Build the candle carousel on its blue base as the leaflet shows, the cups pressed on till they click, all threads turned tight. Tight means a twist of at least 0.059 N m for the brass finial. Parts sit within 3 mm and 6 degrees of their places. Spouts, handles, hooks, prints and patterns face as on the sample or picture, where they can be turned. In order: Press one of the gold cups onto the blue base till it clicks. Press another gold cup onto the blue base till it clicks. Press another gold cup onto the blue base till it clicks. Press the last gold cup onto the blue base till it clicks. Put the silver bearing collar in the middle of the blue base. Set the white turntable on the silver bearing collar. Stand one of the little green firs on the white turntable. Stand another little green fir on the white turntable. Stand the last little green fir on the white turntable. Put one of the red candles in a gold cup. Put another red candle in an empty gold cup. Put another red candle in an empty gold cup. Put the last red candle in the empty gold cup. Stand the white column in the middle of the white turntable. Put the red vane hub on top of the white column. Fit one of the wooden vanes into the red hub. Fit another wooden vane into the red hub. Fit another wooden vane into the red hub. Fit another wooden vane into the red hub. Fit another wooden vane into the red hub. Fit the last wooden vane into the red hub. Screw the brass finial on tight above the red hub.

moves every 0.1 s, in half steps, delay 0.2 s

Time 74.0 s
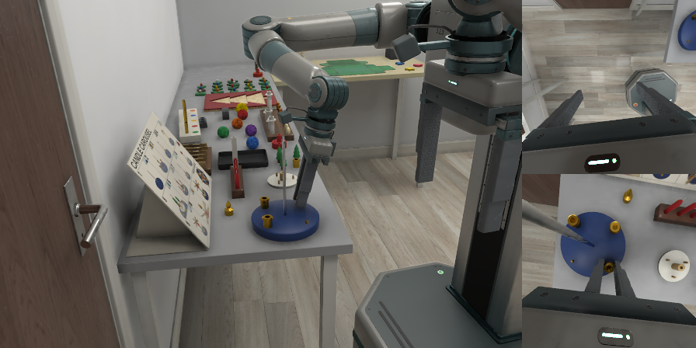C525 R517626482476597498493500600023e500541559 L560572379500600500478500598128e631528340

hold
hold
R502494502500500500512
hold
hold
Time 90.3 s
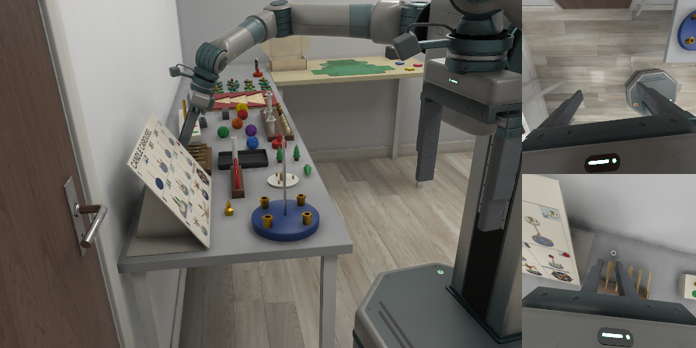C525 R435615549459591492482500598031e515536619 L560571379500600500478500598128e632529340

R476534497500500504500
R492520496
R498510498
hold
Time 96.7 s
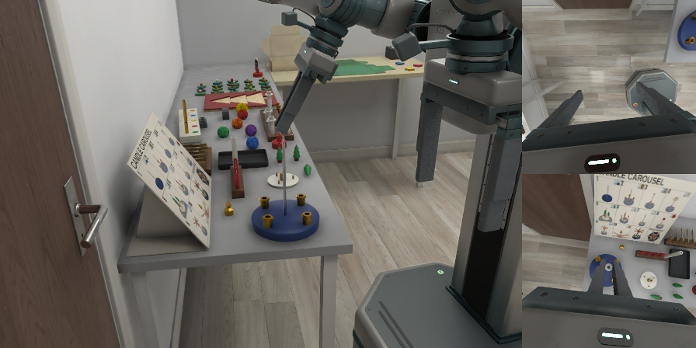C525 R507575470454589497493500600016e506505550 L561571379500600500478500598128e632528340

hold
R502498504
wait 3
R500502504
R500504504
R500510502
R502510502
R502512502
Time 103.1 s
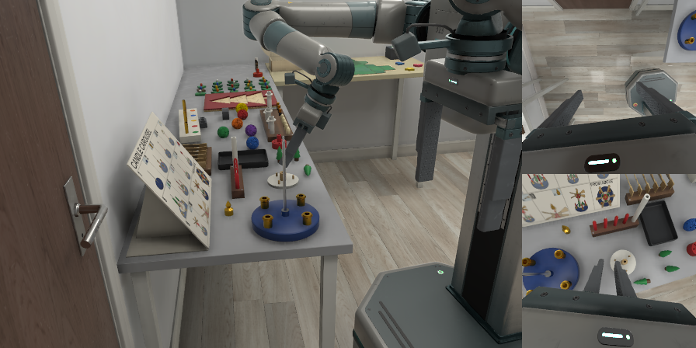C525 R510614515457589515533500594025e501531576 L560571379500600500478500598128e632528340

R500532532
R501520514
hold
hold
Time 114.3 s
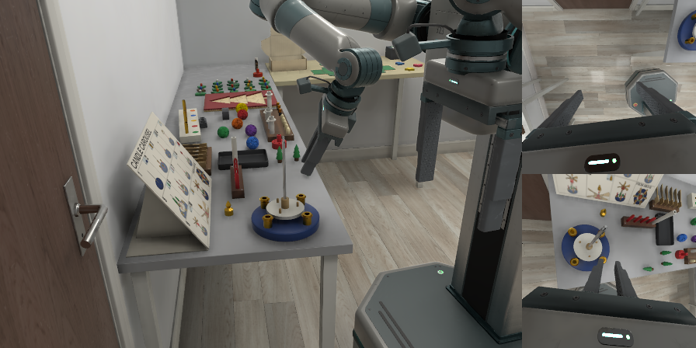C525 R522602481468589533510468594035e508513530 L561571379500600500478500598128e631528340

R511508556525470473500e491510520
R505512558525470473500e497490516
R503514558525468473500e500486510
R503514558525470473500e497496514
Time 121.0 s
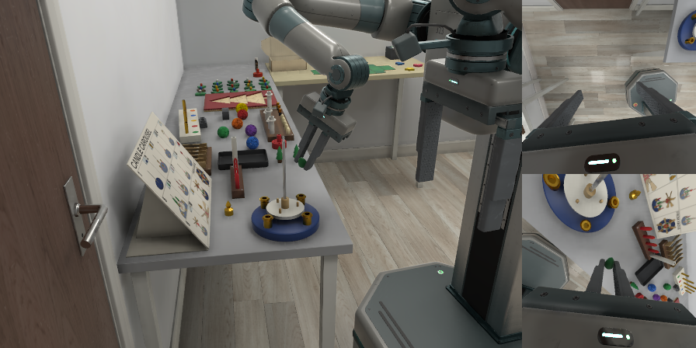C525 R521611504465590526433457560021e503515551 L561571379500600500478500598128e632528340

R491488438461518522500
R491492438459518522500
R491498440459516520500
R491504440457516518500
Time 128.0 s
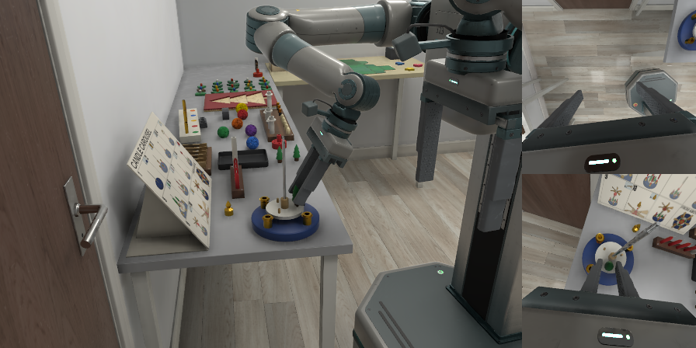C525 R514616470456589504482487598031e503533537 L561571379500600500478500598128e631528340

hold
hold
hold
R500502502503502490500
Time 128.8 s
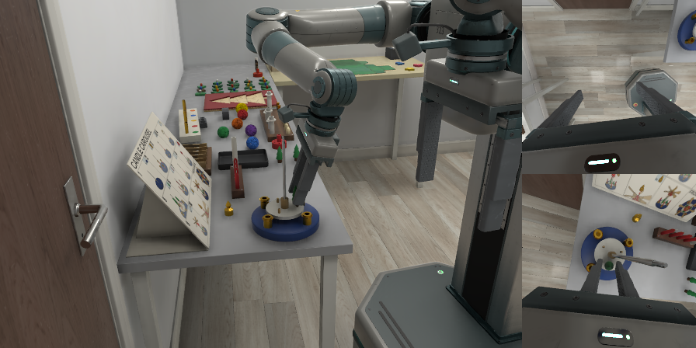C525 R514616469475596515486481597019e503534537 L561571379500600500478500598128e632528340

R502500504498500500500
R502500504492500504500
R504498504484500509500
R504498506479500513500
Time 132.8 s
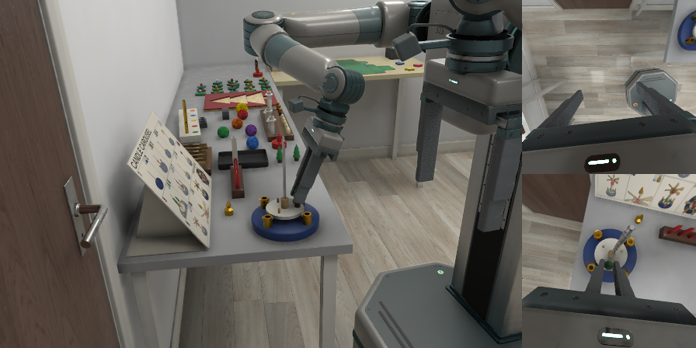C525 R515617471464593495487500599022e501536547 L560571379500600500478500598128e632528340

R517446529498512496500
R505462552496526494500
R494476576494536490500
R490480587494542490500
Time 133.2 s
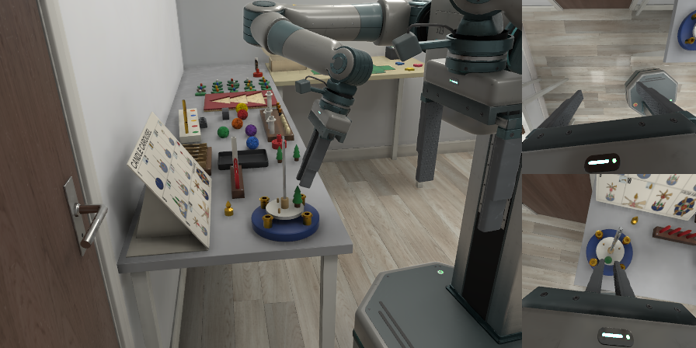C525 R519607472464593496488500599022e501530547 L561571379500600500478500598128e632528340

R491484593494546490500
R493488592494548490513
R491492593496548490500e500500588
R491496595496548490500e504500590
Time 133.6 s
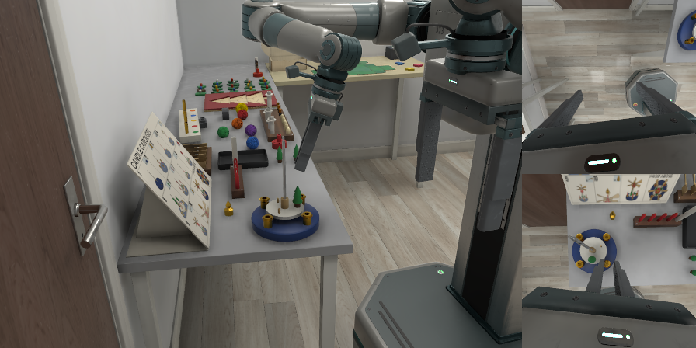C525 R518603485469595499512504599022e500529561 L560571379500600500478500598128e632528340

R489500595498548492500
R489506595498548492500
R491508595498548492500
R491510595498548492500
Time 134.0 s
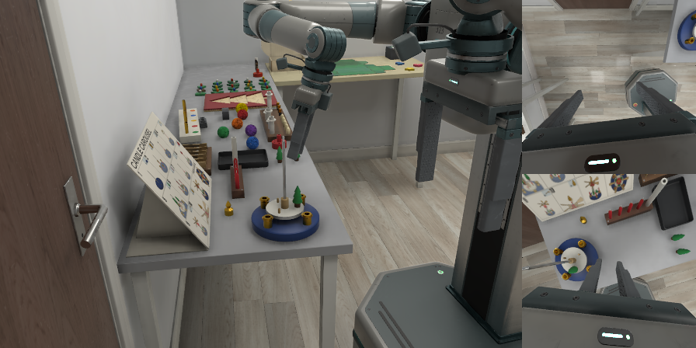C525 R516602501475597504539506592035e501529576 L560571379500600500478500598128e632528340

R491510595498548494500
R491510595500548496500
R491510595502548496500
R491510595502548496500e530506583
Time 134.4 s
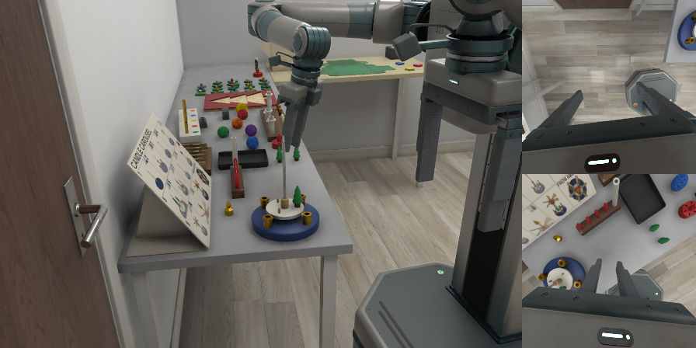C525 R514604517481598509564505577035e504532592 L560571379500600500478500598128e632528340

R491514595502548496500e534504582
R491516595502548496500 Le496500500
R489518593504548498500
R489520593504548500500
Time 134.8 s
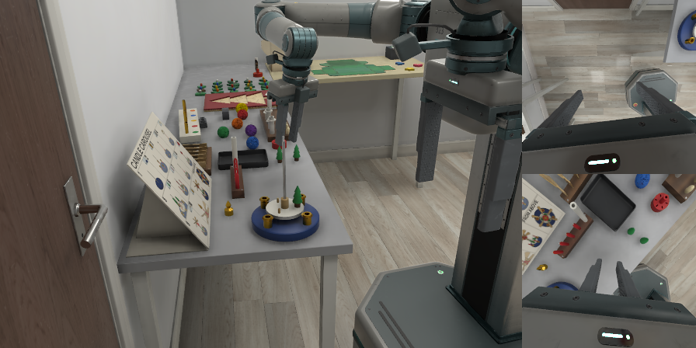C525 R512606533487598514583503555035e509533607 L561571379500600500478500598128e632529340

R490526591506548500500
R490526589506548500500
R492524577504542500500
R495524560504534500500
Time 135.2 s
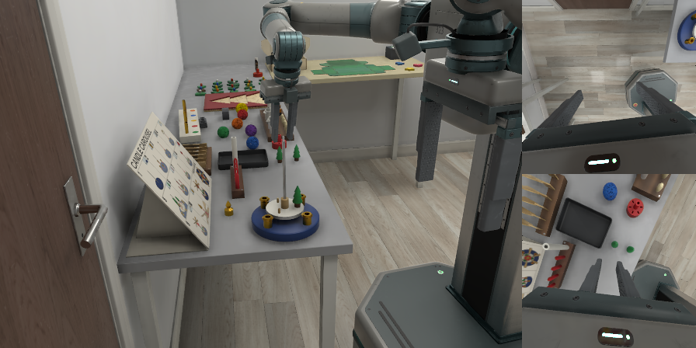C525 R510610548493598519596501530035e516535620 L560571379500600500478500598128e632528340

R498524540502522500500
R499524522
R500518510
R500508504
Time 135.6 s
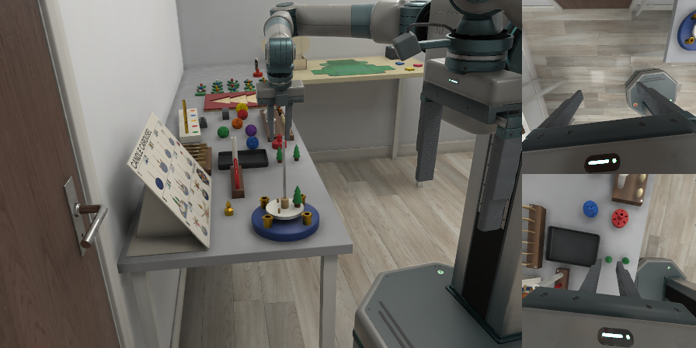C525 R509614560498598522600500508035e521538628 L561571379500600500478500598128e632528340

hold
hold
R502520502
R502542502
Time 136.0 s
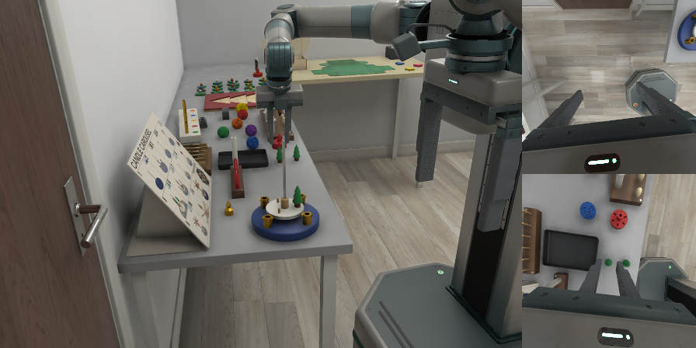C525 R509617561498597522600500507035e522539629 L560571379500600500478500598128e632528340

R502564504
R500570502
R502560502
R502544502
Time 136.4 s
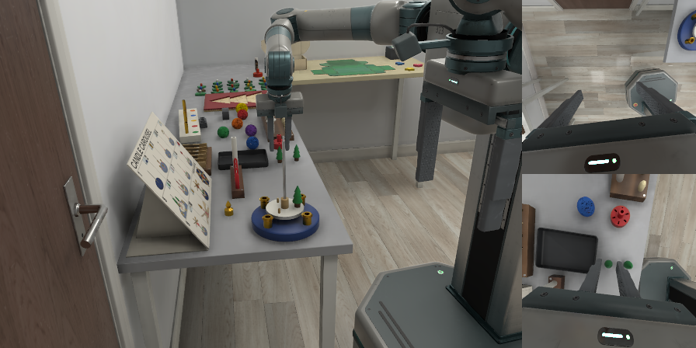C525 R509624561499597522600500507035e522542629 L560571379500600500478500598128e632528340

R502526502500500502500
hold
hold
R502498500500500500465
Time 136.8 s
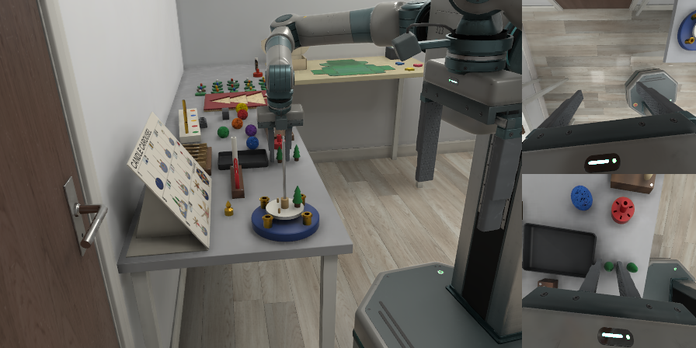C525 R509632561498597523600500507035e522547628 L560571379500600500478500598128e632528340

hold
hold
R500498502
hold
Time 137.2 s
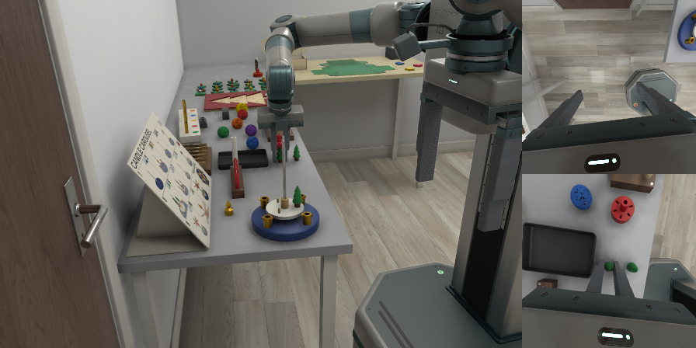C525 R509632561498597523600500507020e521547628 L560571379500600500478500598128e632528340

hold
R502478492500502500500
R501454480500504500500
R500428456500508500500e470462461
R499412434500512500500
R498402416500516500500
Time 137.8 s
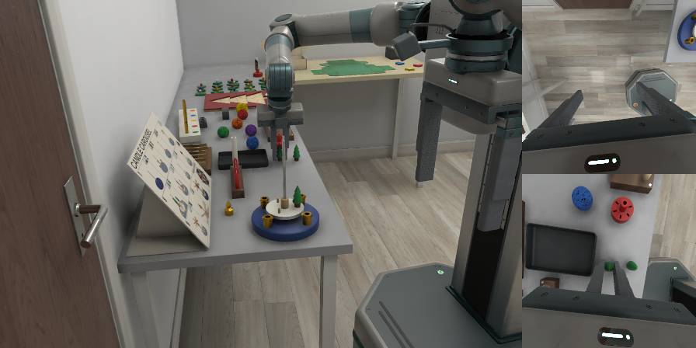C525 R509629560498597523600500506020e521546627 L560571379500600500478500598128e632528340

R497402406500518500500
R495412396498518500500
R490426386498518500500
R486448379498518500500e454470382
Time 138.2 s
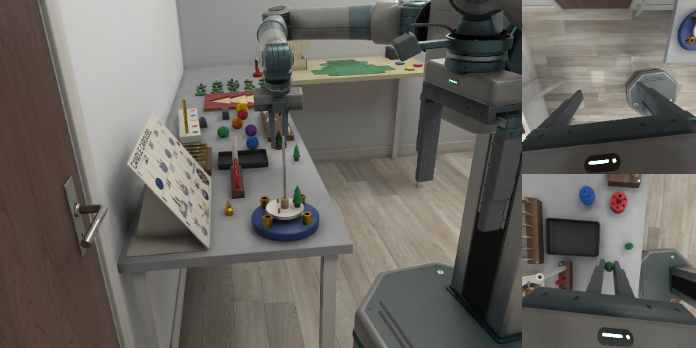C525 R508614547500597523600501497020e513538616 L560571379500600500478500598128e632528340

R482466371500518500500e456478372
R477484367500518500500e463490368 Le498504498
R475496365498518500500e471498367
R475506367498518500500 Le498502500
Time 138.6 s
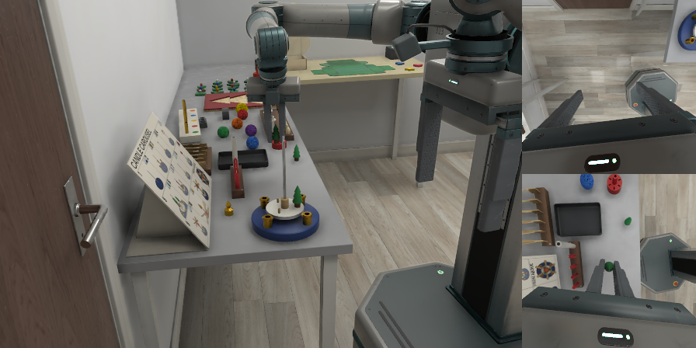C525 R506603527503597522599500487020e505533596 L561571379500600500478500598128e632529340

R473506367498518502500
R473504365498516502500
R473508367498516502500
R473508365498516502500
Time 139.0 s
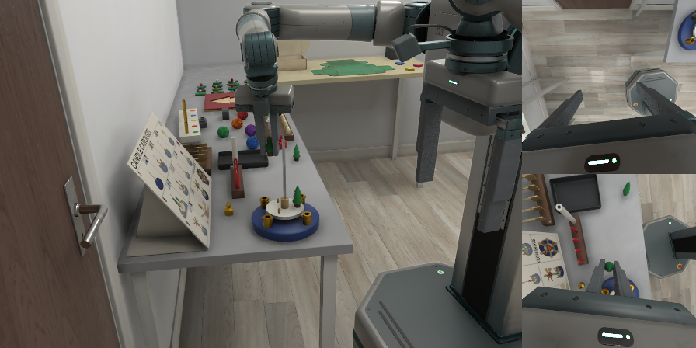C525 R501603503506597522597499476020e500532573 L560571379500600500478500598128e632528340

R473508367498518502500
R477510367500518502500
R486514377500518502500
R520530417500518502500
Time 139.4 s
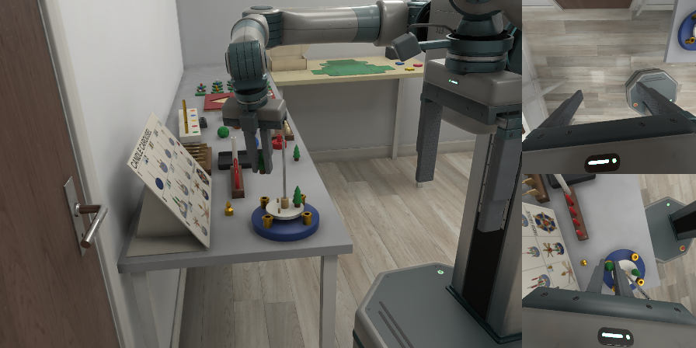C525 R496604480508597521594499466020e501533550 L560571379500600500478500598128e632528340

R554542463498520502500
R564546501498516502500
R555538517498512500500
R533528514
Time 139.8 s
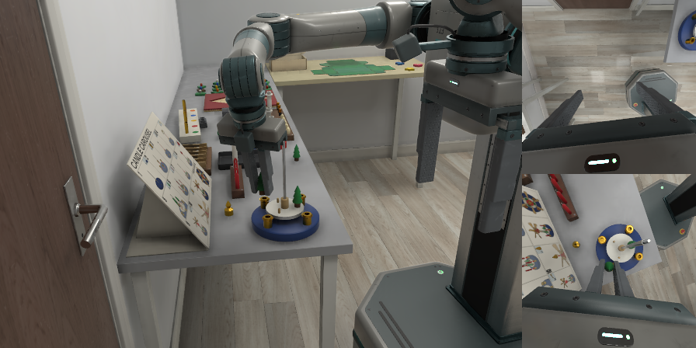C525 R498609463510597521590500456020e504537533 L561572379500600500478500598128e632528340

R518518509
R508512504
R504508504
hold
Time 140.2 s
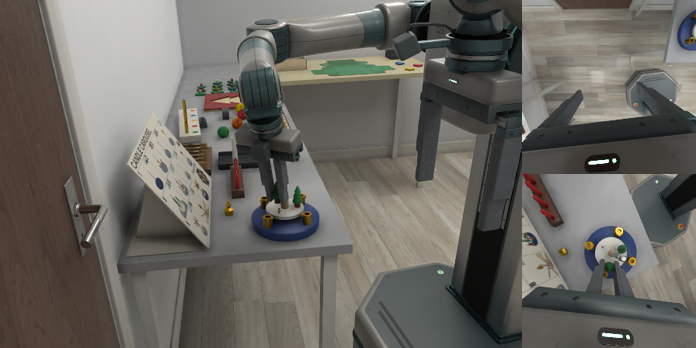C525 R505615465511597520587500451020e504540536 L560571379500600500478500598128e632528340

R502502502
R502500502
hold
hold
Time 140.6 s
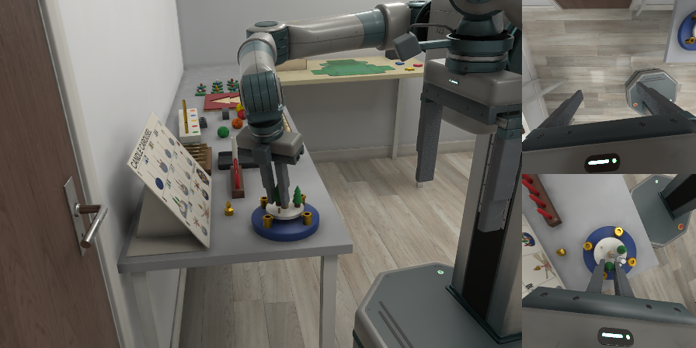C525 R505616465511597520587500451020e503541536 L561571379500600500478500598128e632528340

R502500500502500500500
R502504500504500502500
R502508500
R502510500
R502512502
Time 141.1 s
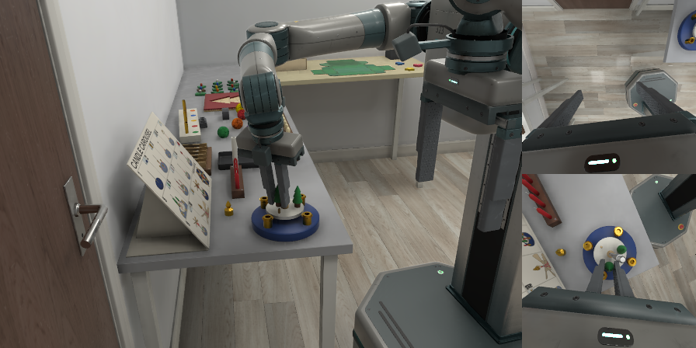C525 R505616465511597521587500451020e504542535 L560571379500600500478500598128e632528340

R500512502500500500500
hold
hold
hold
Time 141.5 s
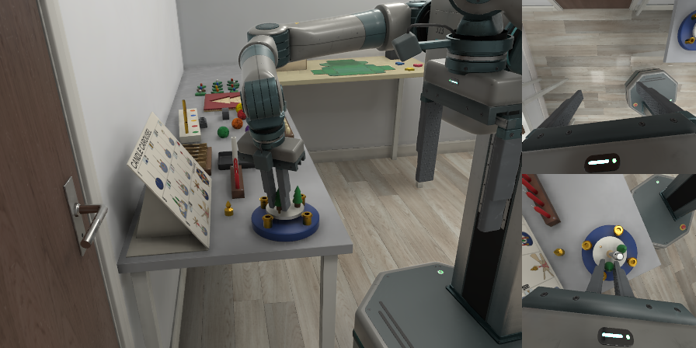C525 R506619465511597522587501451020e504543535 L561571379500600500478500598128e632528340

R502504502504500498500
R502508502506500496500
R502514502506500496500
R502518504504500498500
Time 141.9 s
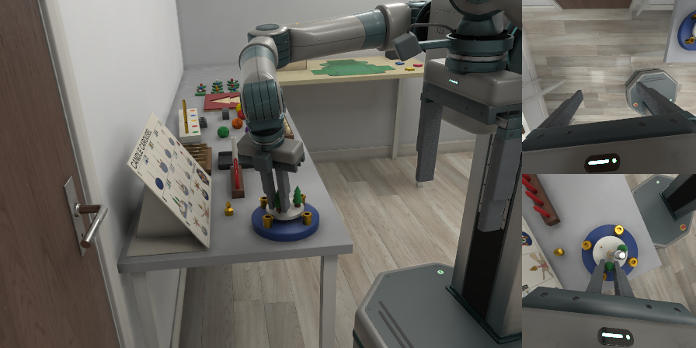C525 R505619465511597523587501451020e504543534 L561571379500600500478500598128e632528340

R502520504
R502520504
R502522504
hold
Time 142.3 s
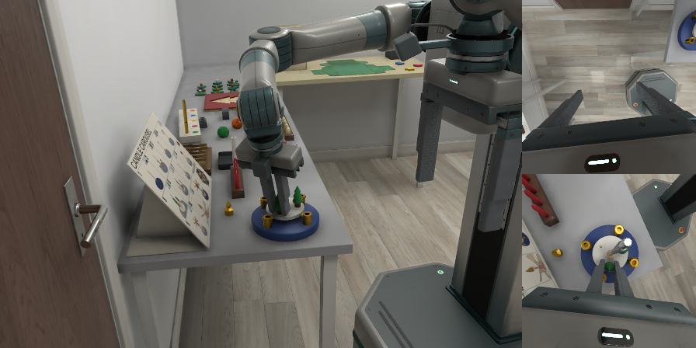C525 R506621465513596525587501451020e505544532 L561571379500600500478500598128e632528340

hold
R502510504496500502508
R502498502492498504500
R502494502492494504508
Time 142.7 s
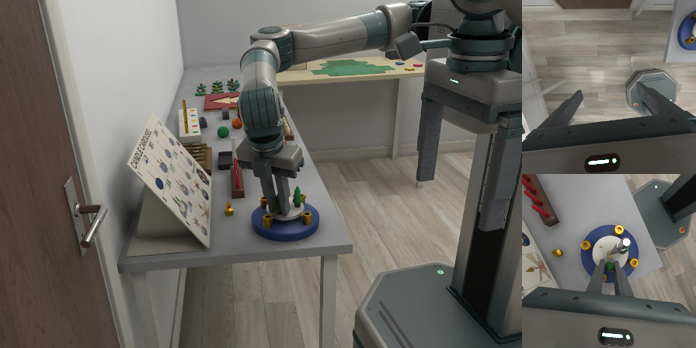C525 R506621465513596526587501451020e505545531 L561571379500600500478500598128e632528340

R504492500494488502500
hold
R504494502500494500510
hold
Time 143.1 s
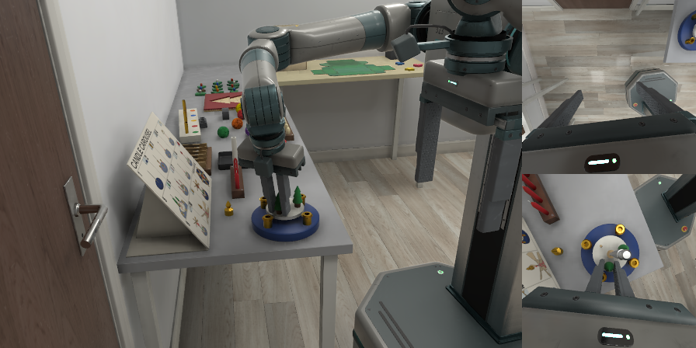C525 R506621465510597523589502454021e504544534 L560571379500600500478500598128e632528340

hold
hold
hold
R502498502500500500497
hold
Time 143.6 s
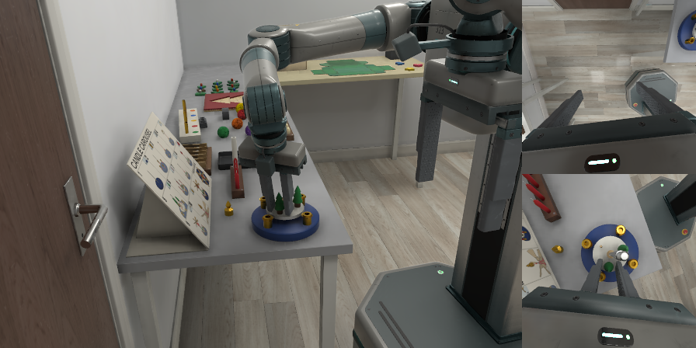C525 R506621465510597523590502456031e504544534 L560571379500600500478500598128e632528340

hold
R500498502498500500497
hold
hold
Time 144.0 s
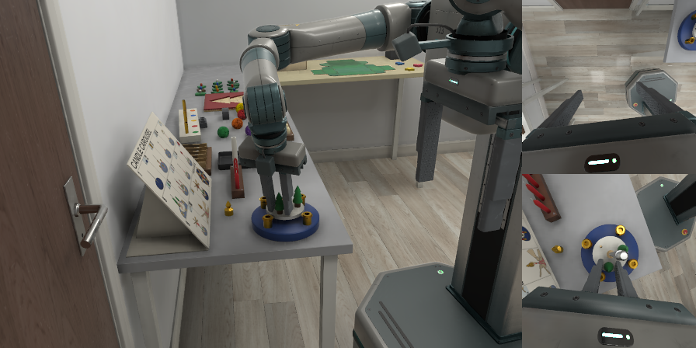C525 R506621465510597523590501456025e504544534 L560571379500600500478500598128e632528340

hold
R500480498
R498460492
R495438486500500500497
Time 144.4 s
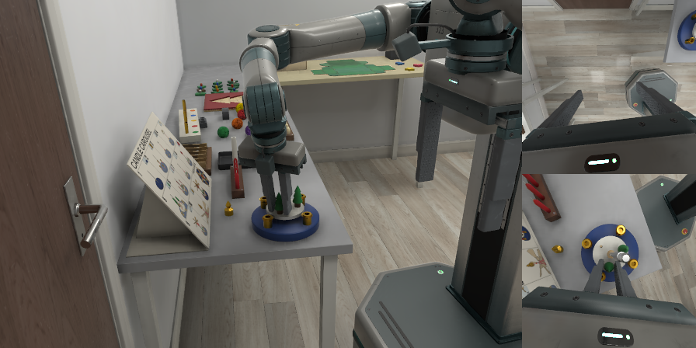C525 R506621465510597522590501456025e504544534 L560571379500600500478500598128e632528340

R492430490
R473434515500504500500
R454446548500510500500
R446456585498516502500
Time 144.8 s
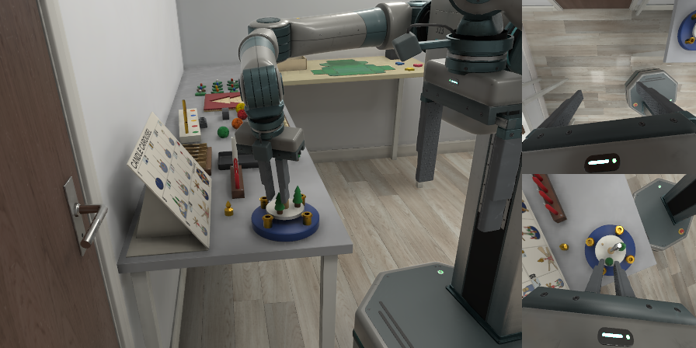C525 R504611463510597522590501456022e505539533 L561571379500600500478500598128e632528340

R456466612498520500500
R480478629498520500500
R507492636500520500512
R529504637500520500500
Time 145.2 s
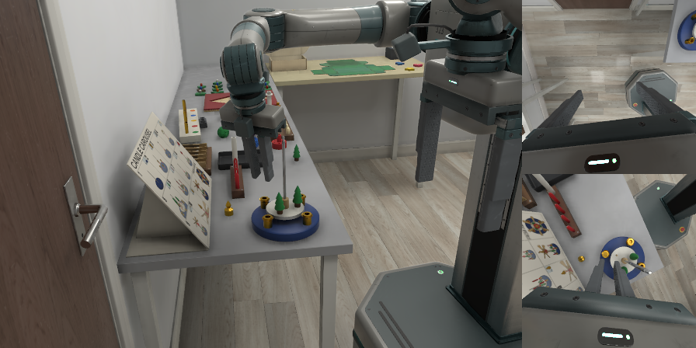C525 R496604477511597520585501448022e502534545 L560571379500600500478500598128e632528340

R541510636500520500500
R545514636500518500500
R547514636500518500500
R547514636500518498500
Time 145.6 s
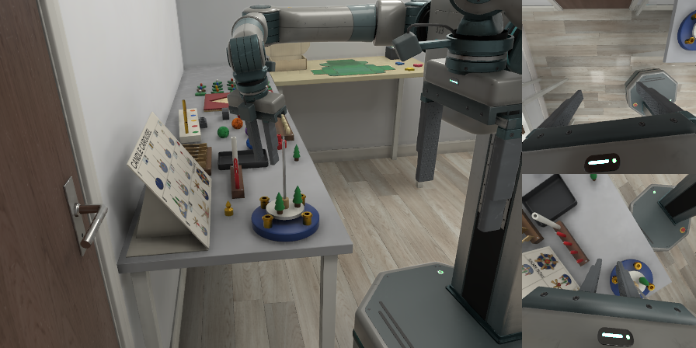C525 R500604500513598518579501438034e500534569 L561571379500600500478500598128e632528340

R549514634500518498500
R549514634500518498500
R549514634500518498500
R547514636502520498500
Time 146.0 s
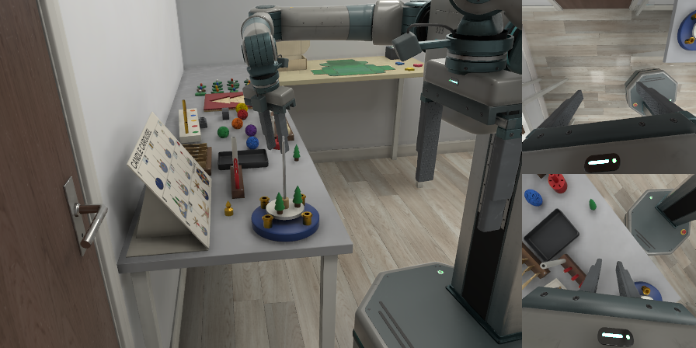C525 R508607522514598516572501431034e504536593 L560571379500600500478500598128e632528340

R547514636502520498500
R547514634502518498500
R544514628500518500500e582502620
R537520604500516500500
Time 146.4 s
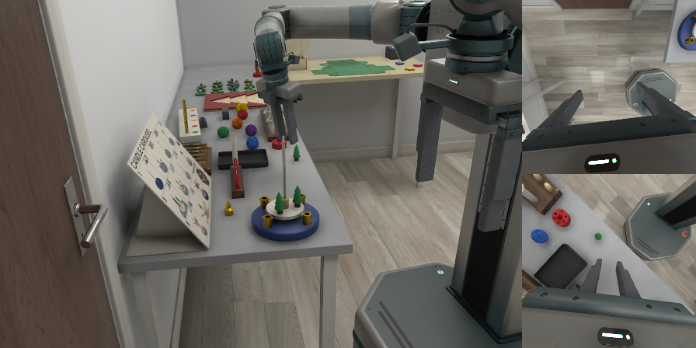C525 R516610545517598514563500423034e514538617 L560571379500600500478500598128e632528340

R528526575500512500500
R516530541
R507530520
R502522508
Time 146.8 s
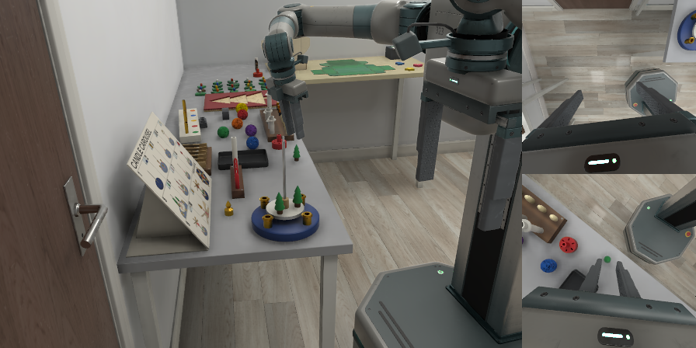C525 R522613562518598512557500418034e527539635 L561571379500600500478500598128e632529340

hold
R500502500500502500500
hold
R502498500
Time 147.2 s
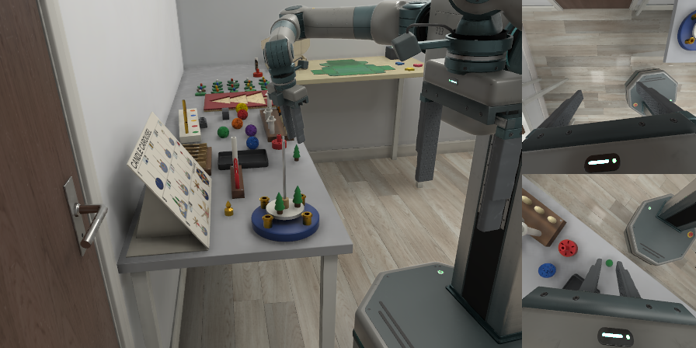C525 R522617563518598513556500417034e529541637 L560571379500600500478500598128e632529340

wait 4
R502500500
hold
hold
R502520498
R502540496500498500500
R502562496
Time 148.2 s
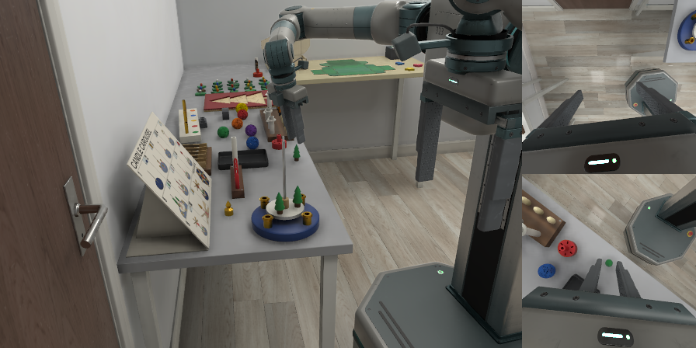C525 R523617563518598513555500417034e529541637 L560571379500600500478500598128e632529340

R502568498
R502562500
R502546502500500500500
R502526502
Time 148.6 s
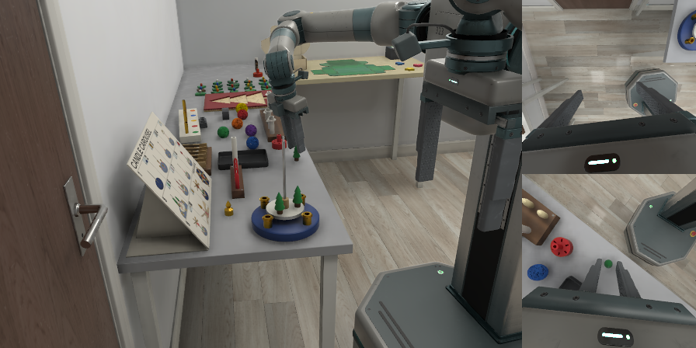C525 R523626562519597513556500417034e528546636 L560571379500600500478500598128e632529340

hold
hold
R500498500500500500465
hold
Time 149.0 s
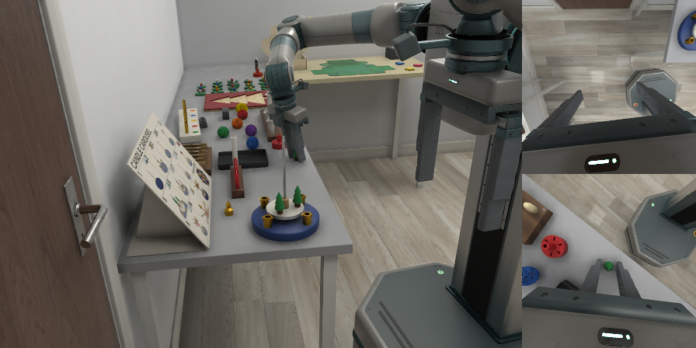C525 R523632563519597513556500417034e527549635 L560571379500600500478500598128e632529340

hold
hold
hold
hold
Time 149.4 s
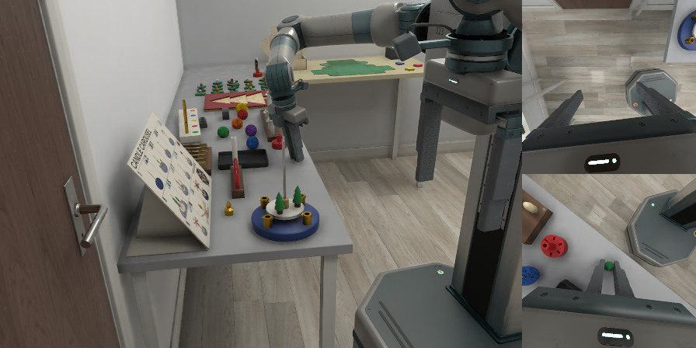C525 R523632562519597513556500417020e527549635 L560571379500600500478500598128e632529340

R500480494498504500500
R497462484498510502500e492480490
R494442460498522502500e479472477
R491434438500534504500
R486430423500542504500
R484430415498546504500
